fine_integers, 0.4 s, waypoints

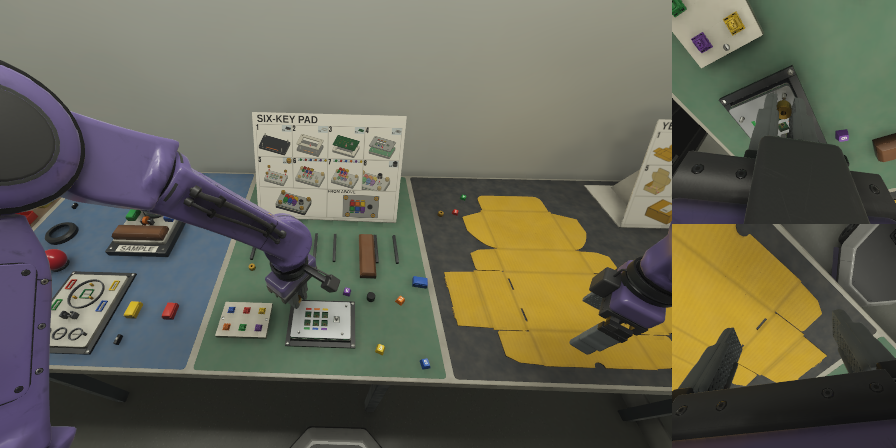R 336 -440 153, 0 0 -100, -77 64 0, 94. L 417 95 60, 0 0 -100, 80 -59 0, 16. Base. Camera 128 1 636, 66 1 -75, 2 -100 0
33586,-44018,15276,13337,-28424,-46,9400,41717,9450,5989,-28020,-14122,18,1555,0,0,0

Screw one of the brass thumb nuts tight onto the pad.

33592,-44014,15271,13337,-28423,-49,9400,41710,9465,3877,-28025,-14101,17,966,1,0,-1
